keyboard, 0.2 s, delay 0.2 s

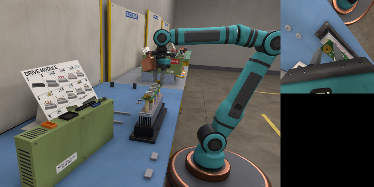R 109 243 1082, 0 100 0, 69 0 -73, 37. Camera 433, 1 28 96, 100 -4 0

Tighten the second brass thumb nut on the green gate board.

> f1 q24
